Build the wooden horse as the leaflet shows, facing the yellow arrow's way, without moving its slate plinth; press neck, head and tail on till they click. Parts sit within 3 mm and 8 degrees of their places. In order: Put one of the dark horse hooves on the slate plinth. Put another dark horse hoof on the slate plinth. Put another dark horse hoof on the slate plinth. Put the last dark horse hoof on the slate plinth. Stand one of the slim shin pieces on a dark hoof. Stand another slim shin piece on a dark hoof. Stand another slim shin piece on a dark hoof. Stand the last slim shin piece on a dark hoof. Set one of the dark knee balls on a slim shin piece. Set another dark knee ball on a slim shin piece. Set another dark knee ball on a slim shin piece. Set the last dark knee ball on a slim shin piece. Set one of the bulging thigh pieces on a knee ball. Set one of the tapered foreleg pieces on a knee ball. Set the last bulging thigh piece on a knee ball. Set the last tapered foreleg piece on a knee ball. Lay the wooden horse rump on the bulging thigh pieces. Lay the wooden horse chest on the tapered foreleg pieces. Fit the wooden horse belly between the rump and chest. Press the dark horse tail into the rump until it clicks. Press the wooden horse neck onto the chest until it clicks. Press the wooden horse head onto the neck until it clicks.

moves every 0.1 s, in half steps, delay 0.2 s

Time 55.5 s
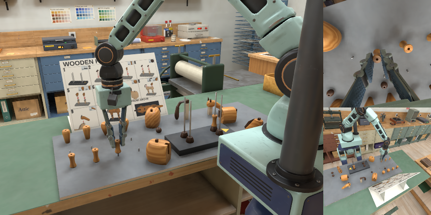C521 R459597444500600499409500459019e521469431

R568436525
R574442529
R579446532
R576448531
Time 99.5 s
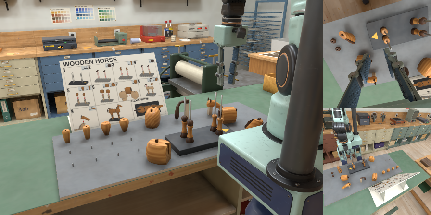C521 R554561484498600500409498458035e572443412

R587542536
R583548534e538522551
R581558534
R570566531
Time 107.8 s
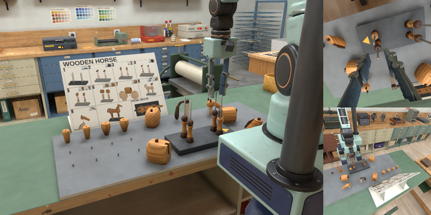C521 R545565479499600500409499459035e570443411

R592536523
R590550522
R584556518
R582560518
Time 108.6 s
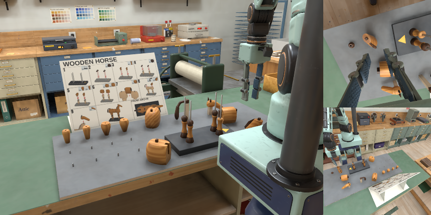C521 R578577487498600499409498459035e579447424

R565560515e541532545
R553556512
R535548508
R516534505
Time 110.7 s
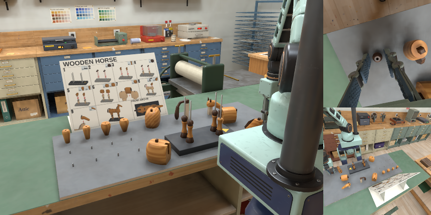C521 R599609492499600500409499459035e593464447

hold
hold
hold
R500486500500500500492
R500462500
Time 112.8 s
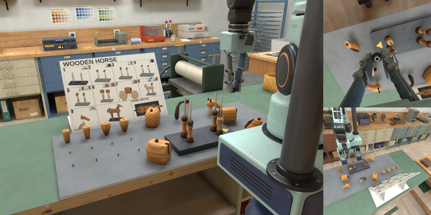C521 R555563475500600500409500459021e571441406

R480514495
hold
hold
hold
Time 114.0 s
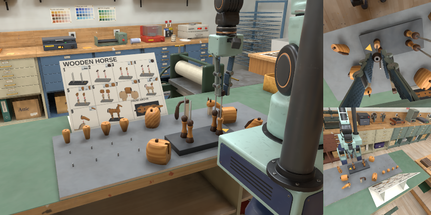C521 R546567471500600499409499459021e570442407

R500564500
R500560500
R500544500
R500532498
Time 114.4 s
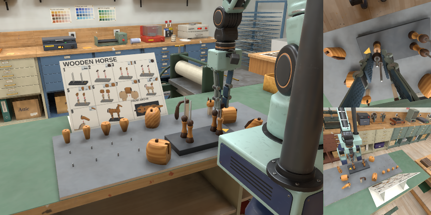C521 R546579471500600499409499459021e569444417

R500518500
R500510500
hold
hold
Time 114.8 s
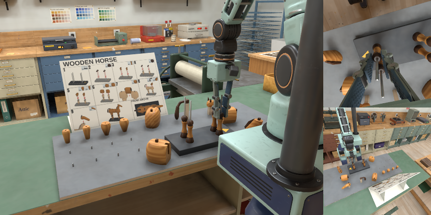C521 R546587471500600499409499459021e569447424

hold
R500500500500500500528
hold
hold
hold
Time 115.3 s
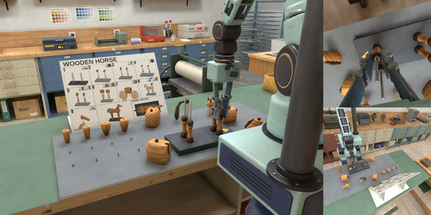C521 R546588471500600499409500459022e569447424

hold
hold
R500486500
R500460500
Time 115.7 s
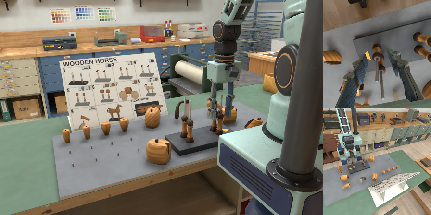C521 R546588471500600499409500459049e569447424

R500430500
R500408500
R490400503
R470404506
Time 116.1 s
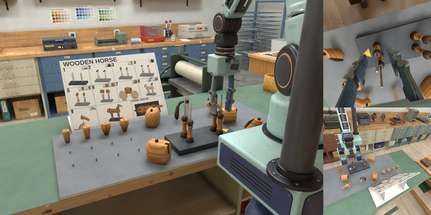C521 R546579471500600500409500459049e569444417

R445430512
R417460520
R399494523
R393516524
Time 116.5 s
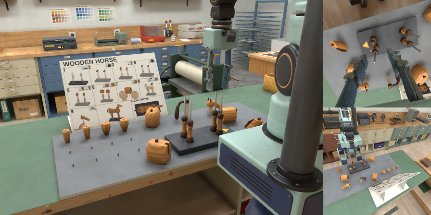C521 R540560472499600500409500459049e569441405

R395528524e476526578
R399534523
R403538523
R401540521
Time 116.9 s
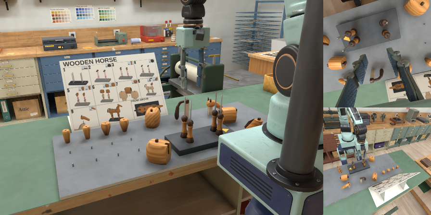C521 R518561477501600499409500459049e564445419

R401542521
R403540523
R401540523
R401540523
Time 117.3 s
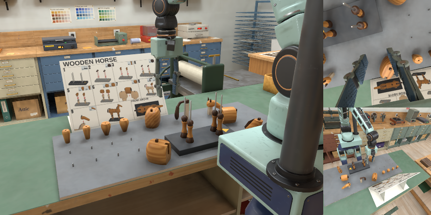C521 R495571482501600499409500459049e550456437

R401542523
R403542523
R411542520
R425542517
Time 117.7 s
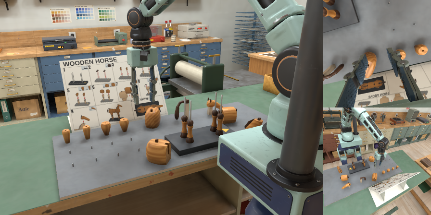C521 R476579486501600498409500459049e539466444

R443542514
R467538510
R484526505
R496512502
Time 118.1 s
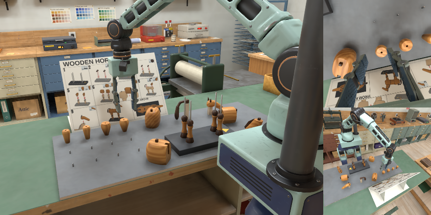C521 R458589490501600498409500459049e525482449

hold
hold
hold
R500522502
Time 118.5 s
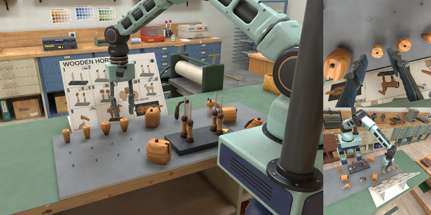C521 R457591490500600499409500459049e525482450

R500544502
R500550500
R500540500
R502530498
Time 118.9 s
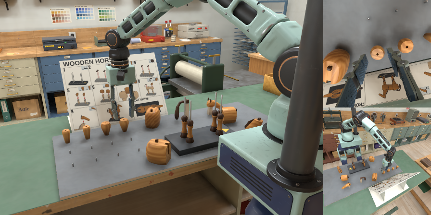C521 R457596490500600499409500459049e524485451

R500520500
hold
hold
hold
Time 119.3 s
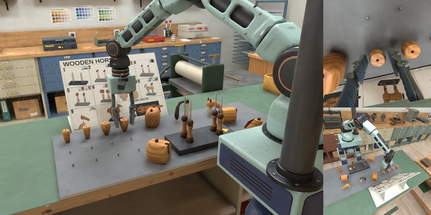C521 R457603490500600499409500459049e522488452

R500500500
R500500500500500500480
hold
hold
hold
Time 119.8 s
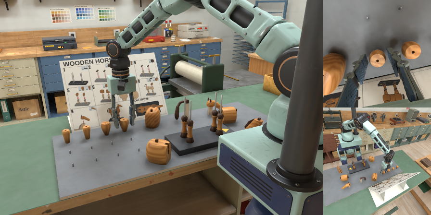C521 R457603490500600499409500459047e522488452

hold
hold
R500496500
R500474500500500500490
R502448500e516474495
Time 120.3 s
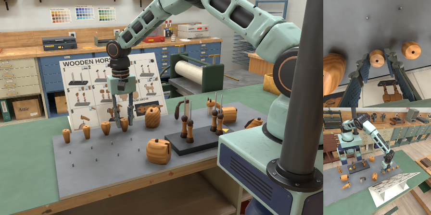C521 R457603490500600499409499459035e522488452

R516426493e529454490
R533416486
R553418478
R566430471
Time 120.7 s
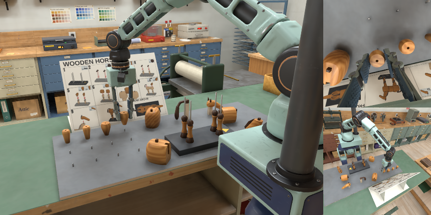C521 R459594490500600499409500459035e526482450

R576442468
R582448466
R584450464
R582450464
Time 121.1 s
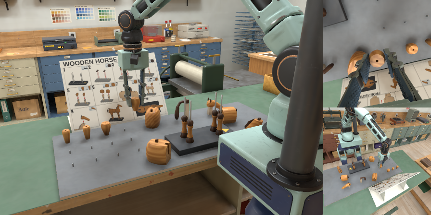C521 R472578484499600500409499459034e538466443

R582450466
R582452466
R584450466
R582452466
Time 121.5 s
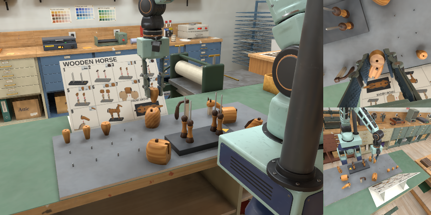C521 R492566476499600500409499459034e554450427

R576460466
R566472471
R547494481
R527510488
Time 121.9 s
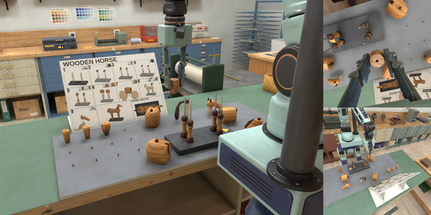C521 R507557470499600500409499459034e562444415

R512512497
R504504500
hold
hold
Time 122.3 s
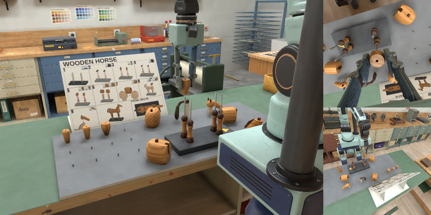C521 R514557467500600499409499459034e564443410

R498506500
R498512500502500498500
R500514500
R500516498
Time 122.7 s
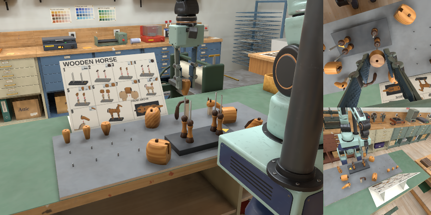C521 R514558467500600499409500459034e564443410

R500520500
R500526500
R500538500
R500548500
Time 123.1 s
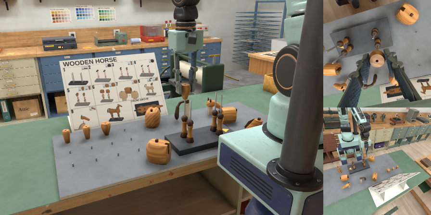C521 R514562467501600500409501459034e563443412

R500552500
R500546500
R500536500
R500524500
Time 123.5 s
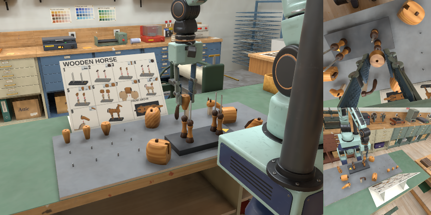C521 R514573467501600500409501459034e561446420

R500512500
R500508500
hold
hold
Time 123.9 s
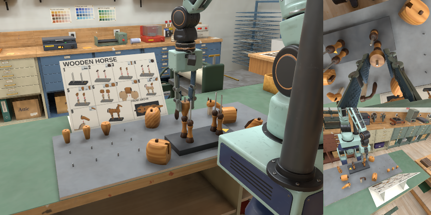C521 R514577467501600500409501459034e560447422

hold
R500500500500500500514
hold
hold
hold
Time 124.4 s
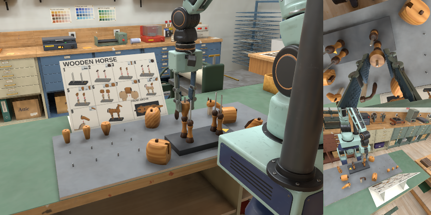C521 R514578467501600500409501459041e560447422

hold
hold
R500486500
R500462500
R496434498
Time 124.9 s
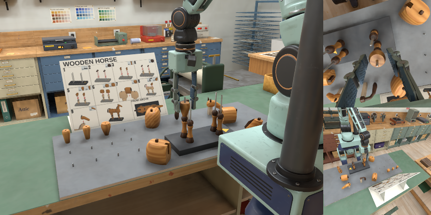C521 R514578467501600500409501459049e560447422

R490414499500498500500
R468424500502494502500
R434452503502492502500
R410484503502492500500
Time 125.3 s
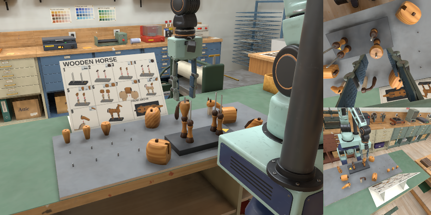C521 R513562467500600501409501458049e563443412

R402510503502492500500
R400522501502492502500e460528557
R400528501502490504500
R400530501502490504500
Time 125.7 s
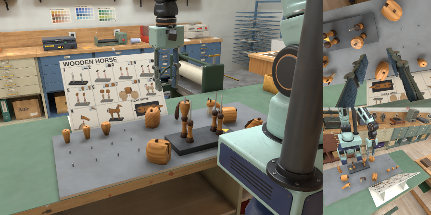C521 R494560467500600503412501452049e555448422

R402532501504492504500
R402532501504492504500
R402530503504490504500
R402530503504492504500
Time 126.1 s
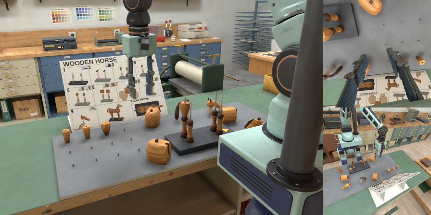C521 R475565467499600504415501447049e545454430

R402530503504492506500
R404530503502490506500
R402530503502490504500
R402530503504492504500
